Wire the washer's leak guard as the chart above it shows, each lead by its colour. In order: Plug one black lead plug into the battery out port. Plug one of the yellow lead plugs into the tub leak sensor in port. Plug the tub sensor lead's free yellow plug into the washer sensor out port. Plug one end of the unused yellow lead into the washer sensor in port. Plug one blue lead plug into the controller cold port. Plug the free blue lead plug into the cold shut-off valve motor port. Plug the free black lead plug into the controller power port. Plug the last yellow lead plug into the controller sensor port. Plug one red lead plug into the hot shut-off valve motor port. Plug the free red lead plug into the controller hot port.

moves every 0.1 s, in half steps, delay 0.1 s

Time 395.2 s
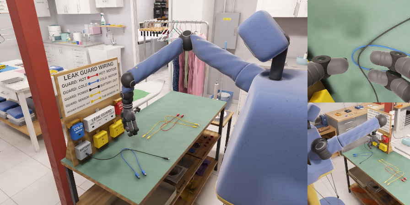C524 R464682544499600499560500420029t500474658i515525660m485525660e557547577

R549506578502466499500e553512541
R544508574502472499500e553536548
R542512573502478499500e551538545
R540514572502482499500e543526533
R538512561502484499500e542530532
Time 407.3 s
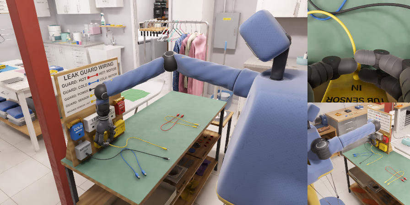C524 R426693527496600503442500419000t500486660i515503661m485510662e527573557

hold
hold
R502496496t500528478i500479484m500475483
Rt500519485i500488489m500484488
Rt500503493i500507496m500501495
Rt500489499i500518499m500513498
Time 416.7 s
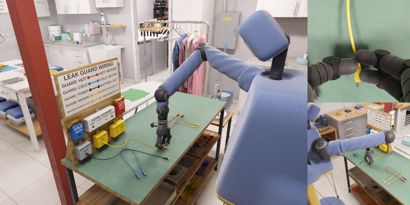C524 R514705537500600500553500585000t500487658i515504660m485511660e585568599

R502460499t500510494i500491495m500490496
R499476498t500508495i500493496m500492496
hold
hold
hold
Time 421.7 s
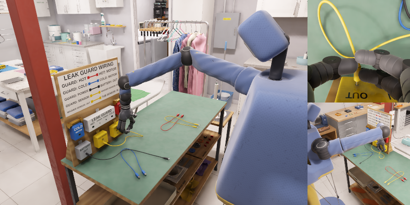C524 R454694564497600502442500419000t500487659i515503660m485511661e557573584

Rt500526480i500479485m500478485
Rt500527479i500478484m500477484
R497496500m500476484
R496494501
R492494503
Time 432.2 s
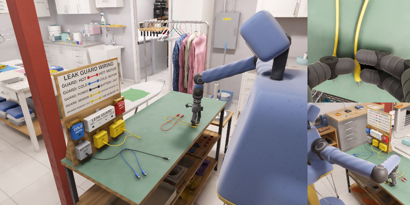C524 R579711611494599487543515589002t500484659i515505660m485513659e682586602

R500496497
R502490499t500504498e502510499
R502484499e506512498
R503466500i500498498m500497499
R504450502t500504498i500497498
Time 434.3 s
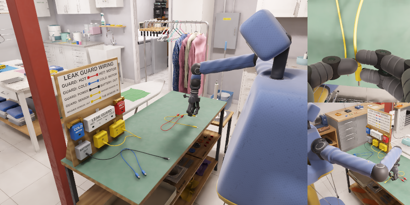C524 R569690617493599492569510572000t500487659i515505660m485513661e676580604

R422426525506564491500t500512492i500490494m500489494
R420430522506566491500t500513492e407446514
R422438513504566492500m500488494e401438508
R419448503503568493500t500514491i500489493e399434502
R418466487501568494500m500487493e402450500
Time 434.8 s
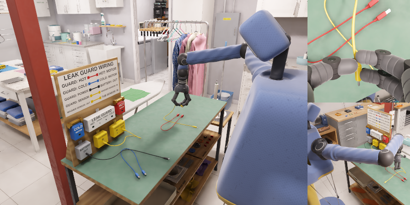C524 R548673623499600499598502518000t500487659i515505660m485513661e650564607

R416478474500570497500t500515491i500488493e410472500
R415490462502572499500e415492501
R415496455501572502500t500516490m500486493e413480495
R416500449501572502500t500516489i500487492m500486492e415478491
R418498442501568502500e422496493
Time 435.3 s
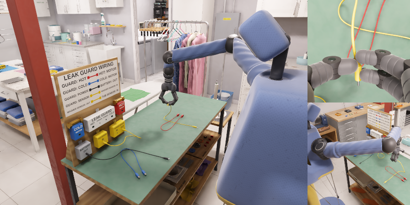C524 R524669615501600500588499452000t500487659i515505660m485512661e625556605

R424502433501562502500t500517488i500486491m500485491e425506494
R431506426500558500500
R433508418498556501500e430508490
R437510413500552503500t500518487i500485490m500484490e430490483
R437510410501552502500e429492482
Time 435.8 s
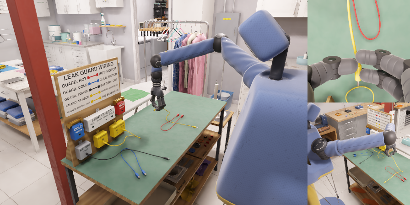C524 R503672596501600500547500412000t500487659i515504660m485512661e605555602

R436508408498552501500t500519486m500483490e427508483
R437512410498552501500e428522484
R439512413501552502500e429522482
R439512413501550502500t500521485i500484489m500482489e423510473
R439512413504550502500e415490462
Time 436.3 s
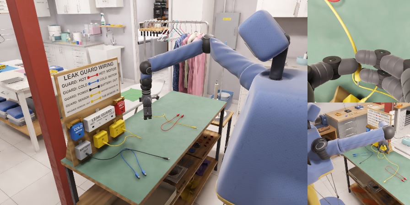C524 R486675571500600501499501400000t500487659i515504660m485512660e583557595

R436514415508552501500e407494455
R436518418513552501500t500522484i500483488m500481489e398510449
R437524424517550500500e391522442
R439524433519546499500e388514430
R443526450515538497500t500523483i500482488m500480488e395494420
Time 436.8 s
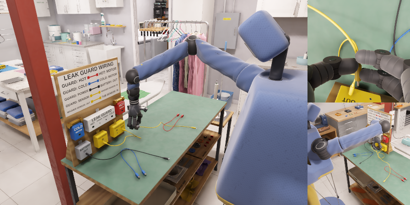C524 R468681550503599512453512412000t500488659i515504660m485512661e555557579

R445528470512528496500e410478417
R451528496507516500500t500524482i500481487m500479487e434490437
R459530511503508500500e459512465
R466528521
R472524519t500524481i500480486m500478487
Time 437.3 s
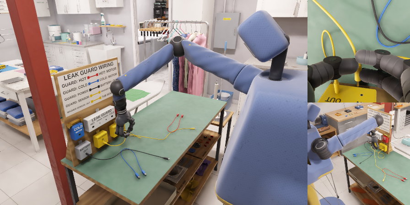C524 R455690547508598518438519424000t500488660i515504660m485512661e538556564

R479516512t500522484i500482489m500481489
R486508505t500521485i500483489m500482489
Rt500520486m500482490
Rt500520485i500484489
R500496497501500502500
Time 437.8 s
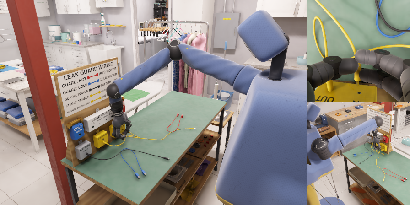C524 R450694550508598518438519424000t500488660i515504661m485512661e536559563

hold
hold
R497498500500496497500
R492498503500492497500
R489496505499492498500
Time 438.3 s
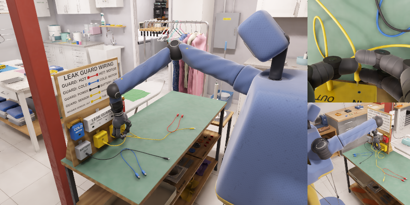C524 R450694551508598519439519423000t500488660i515504660m485511661e535559562

R489496505
R489498505500498500500
R491498504
R492496503
R494496502
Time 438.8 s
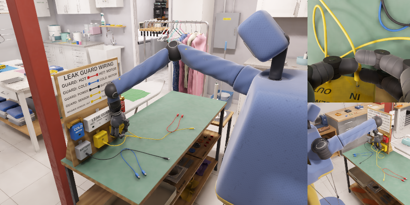C524 R447694553508598518442519421000t500488660i515504660m485512661e534560561

R496496501
Rt500523483i500482488m500480488
Rt500525480i500480486m500478486
Rt500527478i500478484m500476484
hold
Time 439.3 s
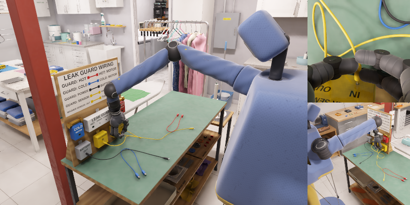C524 R446694553508598518442519421000t500488660i515503660m485511661e534560561

hold
R496496501
R492494503
R489494505
R491496504
hold
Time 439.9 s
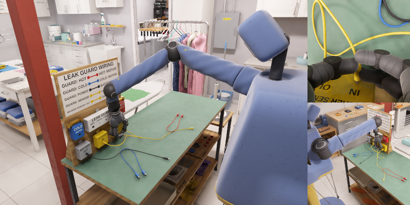C524 R445694553508598518442519421000t500488660i515503660m485511661e533561560

hold
R489494505
R485492506
R481492511
R482494510
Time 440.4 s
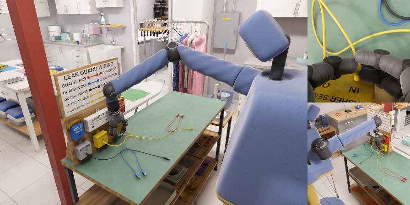C524 R444694554508598518442519421000t500488660i515503660m485511661e532561560

hold
hold
R487494506
R492496503
R497496500
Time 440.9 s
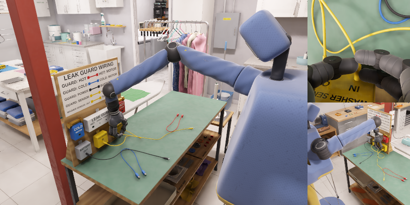C524 R444694554508598518442519421000t500488660i515503660m485511661e532561560

R502496496
R502496496
hold
hold
Rt500525480i500482487m500479486
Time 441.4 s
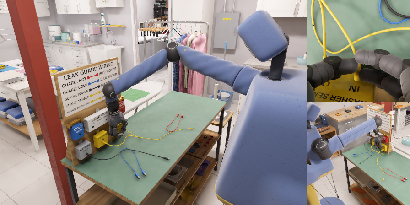C524 R444694554508598518442519421000t500488660i515503660m485511661e533561560

Rt500510491i500497494m500492493
Rt500494497i500515499m500508498
Rt500486500i500519500m500513499
Rt500484501i500521501m500515500
Rt500489501i500513501m500510501
Rt500497499i500505500m500504500
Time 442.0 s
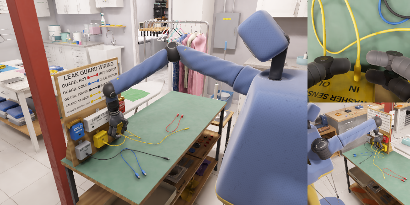C524 R444694554508598518442519421029t500473660i515524660m485525660e533561560

hold
Ri500499500m500499500
hold
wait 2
R502494496
R503488493e494494492
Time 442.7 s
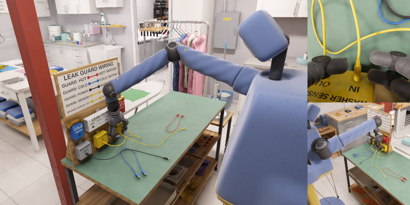C524 R444693554508598518442519421029t500474658i515525660m485524660e533561560

R506478488
R515470482
R531468474
R544466465497500500500
R558470454496496501500
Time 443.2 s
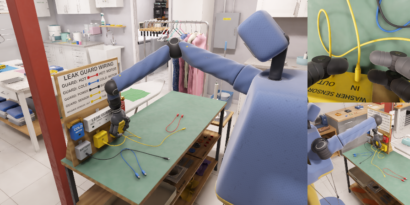C524 R450686548507598518442519421029t500474658i515525660m485524660e537554563

R569476449496490501500e542476532
R564482445496476501500e537476525
R552486442496458501500e529478517
R539492441494438499500e525478512
R526494443494424499500e519478506
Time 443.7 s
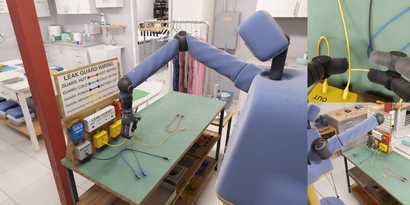C524 R465682535501599516464515408029t500474658i515525660m485524660e546548568

R523498445493416497500e516482506
R522496443493412497500e515482504
R522498443493412497500e510482500
R520498445495412496500e506484498
R520496445495412496500e503484493
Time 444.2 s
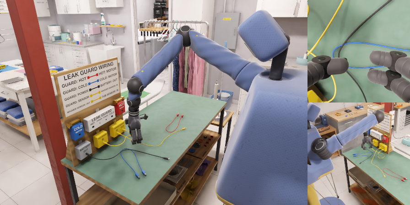C524 R471682519493599507551510414028t500474658i515525660m485524660e550539568

R520498445497412495500e498486490
R520496445498412494500e491486484
R519496443498412494500e487482478
R519500440498416494500e482480471
R521504436499418496500e476484466
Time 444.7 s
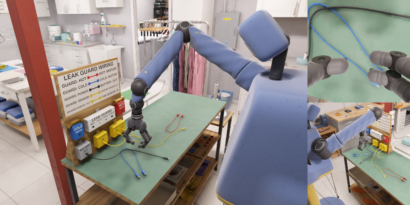C524 R477682503496600500598504480028t500474658i515525660m485524660e547533561

R524510432500426497500e469490463
R524512430500434497500e466492458
R524516430500446497500
R521516436500458497500
R514512454500470497500
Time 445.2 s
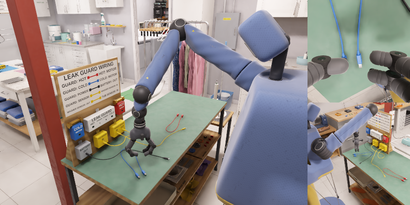C524 R483687485499600500592501538028t500474658i515525660m485524660e538530549

R509506472500482497500
R507502485
hold
hold
hold
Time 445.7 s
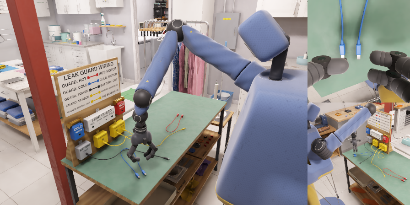C524 R484688482500600500589500546028t500474658i515525660m485524660e536531547

hold
hold
R499498498
hold
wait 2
R499510498498498504500
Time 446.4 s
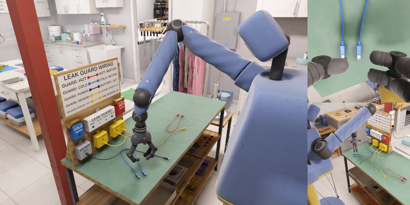C524 R484688482500600500589500545028t500474658i515525660m485524660e536531547

R500524500493496507500t500506498i500495498m500495498
R501544504488494511500t500503500i500497500m500497500
R499562506483492514500t500506498i500495498m500495498e520566567
R498566504480492514500t500513494i500489496m500489496e525586578
R500560503482494513500t500501500i500499500m500498500e533604586
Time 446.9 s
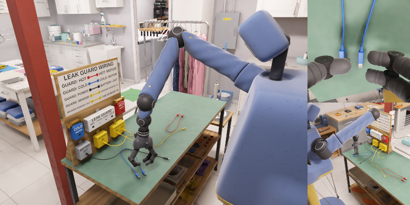C524 R483701483491599487586514550016t500481656i515519658m485519658e539545561

R500546500490496510500t500506498i500494498m500494498e527590567
R502532499495498506500t500493504i500505503m500505503e518570543
R501520494t500495503e512558531
R501516494e508546521
R500512497e502530510
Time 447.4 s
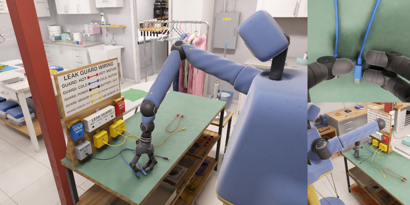C524 R483711483487597481584521551018t500479658i515519659m485519660e543563572

R499508498
Ri500502502
hold
Rt500499501i500503503
R500506497
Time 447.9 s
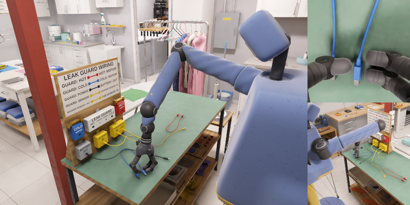C524 R483711483487597482584521550019t500478658i515519658m485520660e543564572

Rt500499501i500504504
Rt500505500i500498502m500495500
hold
Rt500505500i500497502
Rt500504500i500497502m500495500
Rm500495500
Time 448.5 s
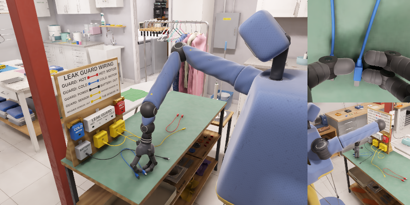C524 R484711483487598483584520550010t500483658i515516659m485515660e543564572

Rt500498500i500497501m500500501
Ri500497501m500501500
hold
Ri500497501
Ri500497501
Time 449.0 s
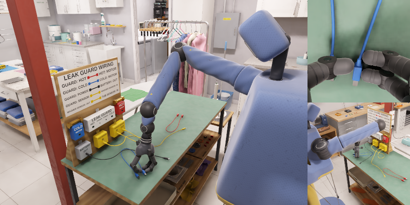C524 R483711483487598483584520551011t500481658i515514659m485515660e543564572

Ri500497501
Rt500501500i500502501
Rt500510495i500494497m500492496
Rt500520488i500487493m500484491
Rt500525483i500480489m500478487
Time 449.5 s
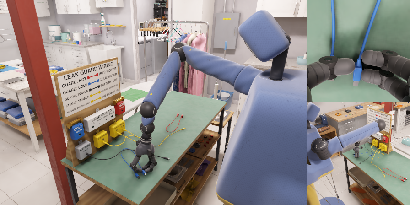C524 R483711483487598483584520551006t500485657i515513658m485513659e543564572

Rt500523484
R499502496t500523484m500478487
R500500497t500524483i500484491m500477487
R502496499
R502492499i500484491m500476486
